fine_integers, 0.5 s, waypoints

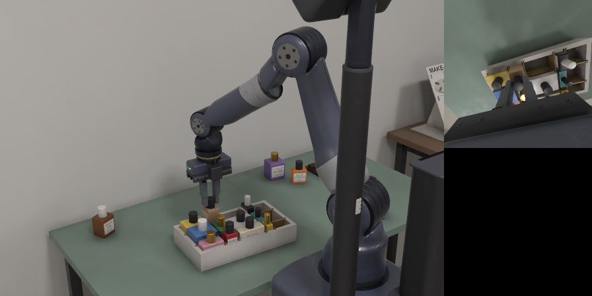R 452 149 122, -1 0 -100, -8 -100 0, 23. Base. Camera -799 908 899, 77 -49 -39, -55 -84 -2
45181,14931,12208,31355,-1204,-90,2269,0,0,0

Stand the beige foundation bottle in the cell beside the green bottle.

45094,14889,10986,31355,-1206,-91,9,25,-2,5
